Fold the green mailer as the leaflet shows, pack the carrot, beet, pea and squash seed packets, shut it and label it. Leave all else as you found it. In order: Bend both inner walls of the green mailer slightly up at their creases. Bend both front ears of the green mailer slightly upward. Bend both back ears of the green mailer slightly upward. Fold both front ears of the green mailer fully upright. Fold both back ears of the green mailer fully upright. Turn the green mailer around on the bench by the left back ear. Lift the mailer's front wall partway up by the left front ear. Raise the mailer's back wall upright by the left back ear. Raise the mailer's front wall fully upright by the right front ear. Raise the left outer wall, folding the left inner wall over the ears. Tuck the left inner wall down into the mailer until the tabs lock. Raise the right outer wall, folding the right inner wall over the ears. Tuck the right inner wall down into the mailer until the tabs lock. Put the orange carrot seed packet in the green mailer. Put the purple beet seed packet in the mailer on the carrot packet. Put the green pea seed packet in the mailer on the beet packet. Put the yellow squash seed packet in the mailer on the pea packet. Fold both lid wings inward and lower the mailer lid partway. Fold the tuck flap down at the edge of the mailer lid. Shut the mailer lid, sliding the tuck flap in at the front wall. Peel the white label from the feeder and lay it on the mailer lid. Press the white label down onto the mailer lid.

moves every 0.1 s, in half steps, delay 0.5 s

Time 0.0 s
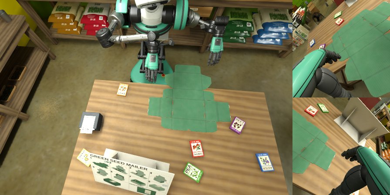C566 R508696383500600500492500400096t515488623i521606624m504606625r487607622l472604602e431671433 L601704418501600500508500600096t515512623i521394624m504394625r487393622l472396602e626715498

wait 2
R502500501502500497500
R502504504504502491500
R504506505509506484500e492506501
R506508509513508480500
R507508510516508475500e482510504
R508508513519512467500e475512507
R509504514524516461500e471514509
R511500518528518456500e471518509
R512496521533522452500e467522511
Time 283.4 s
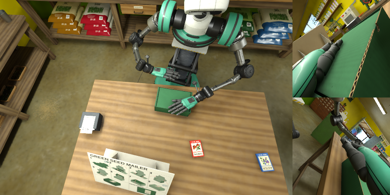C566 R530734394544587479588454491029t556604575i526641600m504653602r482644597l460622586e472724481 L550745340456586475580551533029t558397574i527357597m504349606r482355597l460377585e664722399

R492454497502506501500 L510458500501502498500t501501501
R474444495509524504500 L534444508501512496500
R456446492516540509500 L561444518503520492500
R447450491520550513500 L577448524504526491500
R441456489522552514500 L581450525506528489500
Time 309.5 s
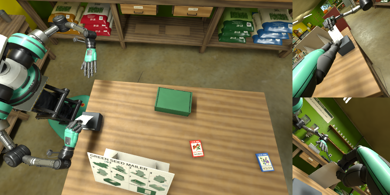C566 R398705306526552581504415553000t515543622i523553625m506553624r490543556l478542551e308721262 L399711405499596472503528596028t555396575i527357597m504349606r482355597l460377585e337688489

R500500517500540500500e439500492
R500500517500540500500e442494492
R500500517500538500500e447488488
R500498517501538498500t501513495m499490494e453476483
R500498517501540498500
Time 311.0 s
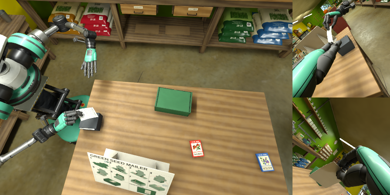C566 R400700316579551534541415532000t515543623i523553625m506552624r490543556l478542551e283692244 L399711405499596472503528596028t555396575i527357597m504349606r482355597l460377585e337688489

R504498518498538499500
R504498518498540499500e564590555
R504498518500540500500e564592568
R504500518500540500500
R504498518500540500500
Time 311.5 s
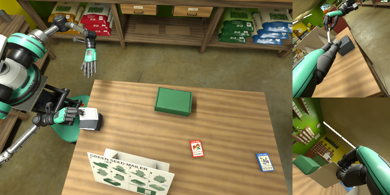C566 R400700319585552505551415516000t515543623i523553625m506552624r490543556l478542551e291697245 L399711405499596472503528596028t555396575i527357597m504349606r482355597l460377585e337688489

R505498516500538500500
R503500512500526500500
hold
hold
hold
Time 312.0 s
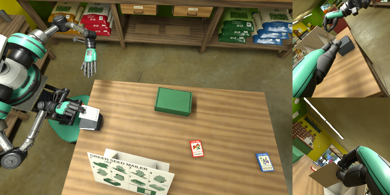C566 R401700323582552475553415497000t515543623i523553625m506552624r490543556l478542551e308718260 L399711405499596472503528596028t555396575i527357597m504349606r482355597l460377585e337688489

hold
hold
hold
B499504497
B498509494
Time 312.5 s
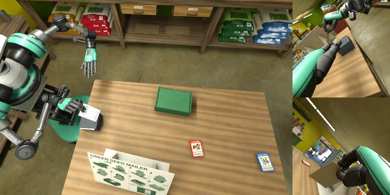C566 R402700324577552463552415489000t515543623i523553625m506552624r490543556l478542551e317725271 L399711405499596472503528596028t555396575i527357597m504349606r482355597l460377585e337688489

B497515490
B497519486
Rt500512496i498490496 B496525482
B495529479
B494534477
B493538474
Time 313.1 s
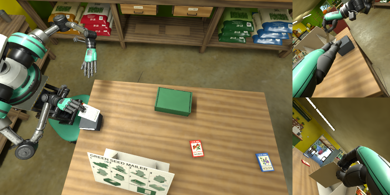C566 R401700325576552462552415488000t515543623i523553625m506552624r490543556l478542551e315725274 L399711406499596472505528596028t555396575i527357597m504349606r482355597l460377585e339688492

Rt501513494i498492496 B492542470
B492545467
B492549466
B492552464
B491554462
